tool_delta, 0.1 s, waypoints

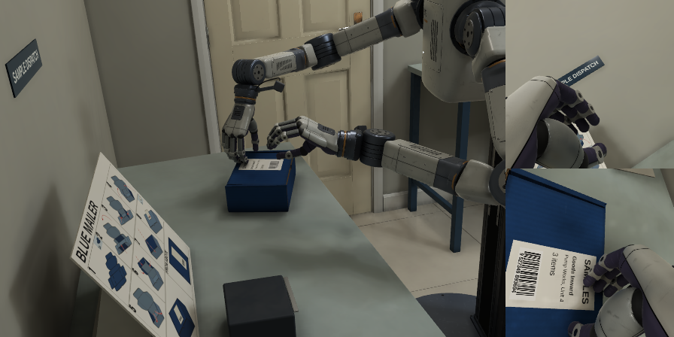R -58 543 1404, 13 97 20, -54 24 -81, 46, tips 15 17 125, 21 77 125, 4 78 125, -12 78 122, -27 80 109. L 16 440 1154, -87 47 13, 46 88 -7, 21, tips 15 -29 124, 21 -65 125, 4 -65 125, -13 -65 121, -28 -67 110. Base. Camera 1440, -3 39 92, 100 9 0

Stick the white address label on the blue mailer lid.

R500500504500500501502t500500500i500502500m499500501r500500500l500500500 L500501500500500500501t500500500m500501500l500500500 B500500500
